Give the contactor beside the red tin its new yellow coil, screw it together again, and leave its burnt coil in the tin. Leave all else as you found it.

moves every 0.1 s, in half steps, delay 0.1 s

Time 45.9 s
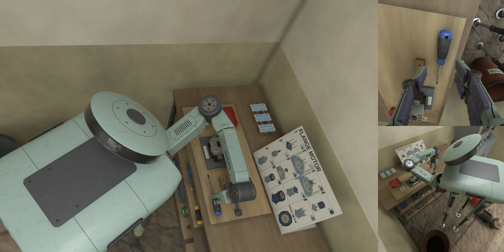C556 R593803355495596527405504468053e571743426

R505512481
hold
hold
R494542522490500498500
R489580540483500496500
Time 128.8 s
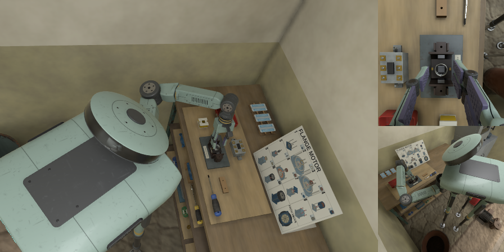C556 R594806427507596473403501478045e507774465

R500538500
R500526500
R500514500
hold
hold
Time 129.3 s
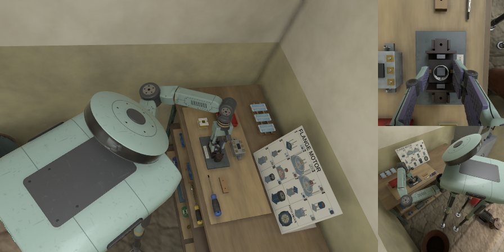C556 R594814427506596473402499478045e506779465

R500500500500500500479
hold
hold
hold
hold
R500500500500500500493
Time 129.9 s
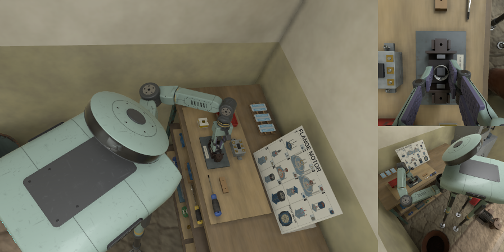C556 R594814427506596473402499478027e506779465

hold
hold
hold
hold
R500492500
R500482500
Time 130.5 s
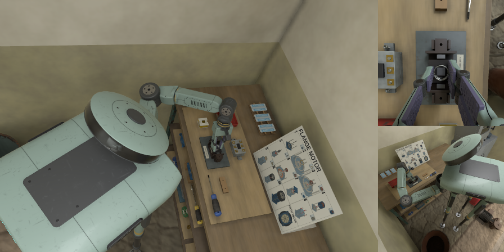C556 R594814427506596473402499478027e506779465

R500470500
R499466507
R487476540
R474492576e458484498
R467502592e448474496
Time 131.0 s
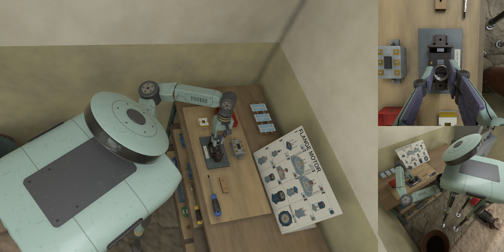C556 R592807433506596473402500478027e505775465

R466506595e453488496
R468512594e464496496
R468516594e463482494
R467518592e472482495
R469516587e479492496
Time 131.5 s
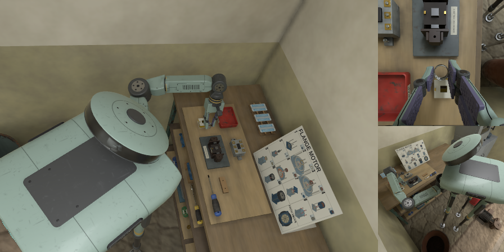C556 R583810459506596472402499478027e493771464

R481512552e488504498
R494504516
hold
hold
hold
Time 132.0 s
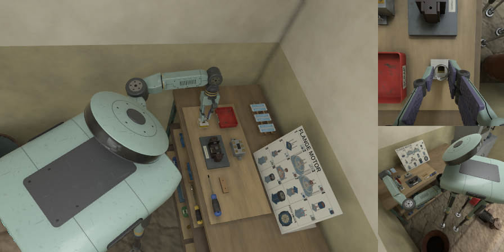C556 R580812468506596473402499478027e490771464

hold
R500516500
R500532500
R500532500
R500522500502500499500
hold
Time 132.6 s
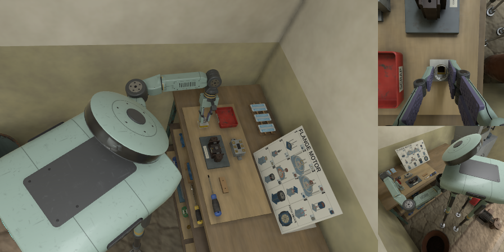C556 R580817468506596473402499478027e490774464

hold
R500500500
hold
R500500500500500500511
hold
hold
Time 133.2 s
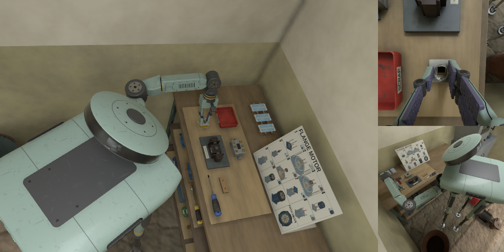C556 R580818468506596474402500478028e489774464

hold
hold
hold
R500486500
R500470500
R500456500
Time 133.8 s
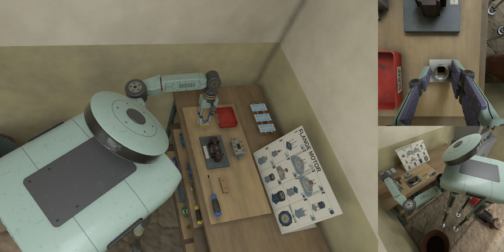C556 R580817468506596474402500478038e490774464

R501450493497502499528
R514460455493502499500
R528478418490500498500
R533492408490500498500
R531498413488500498500
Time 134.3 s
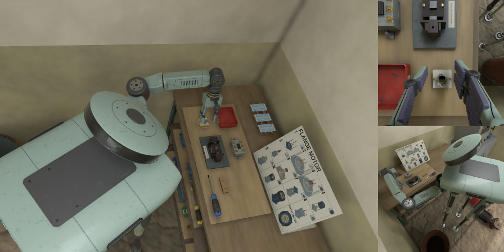C556 R583807459507595470402500478054e492769464

R528500418488500498500
R530500418488500498500
R531502409488500497500
R531504409488500497500
R520504439
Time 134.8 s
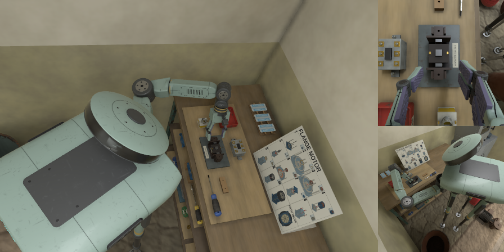C556 R591807435509592461402500478066e498772465

R508502479
hold
hold
hold
R501536502
